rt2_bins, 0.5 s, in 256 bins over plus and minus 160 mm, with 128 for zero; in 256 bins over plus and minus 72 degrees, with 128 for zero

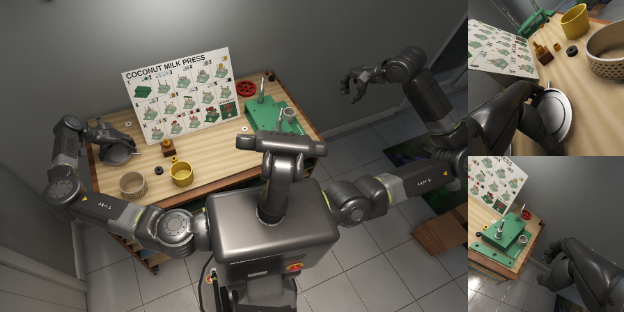R 365 -369 320, 0 0 -100, 98 18 0, 28, tips 15 25 124, 24 68 125, 7 68 125, -10 40 66, -22 40 59. L 486 460 30, 0 0 -100, -25 97 0, 96, tips 15 20 119, 21 -110 122, 4 -106 125, -12 -103 121, -28 -102 104. Base. Camera -229 138 977, 54 -12 -83, -19 -98 1

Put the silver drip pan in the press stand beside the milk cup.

0 128 128 128 128 128 128 181 128 128 128 128 128 128 128 128 128 128 128 128 128 128 128 128 128 130 128 128 128 0 128 119 130 128 133 130 128 131 129 128 130 129 128 128 128 128 128 128
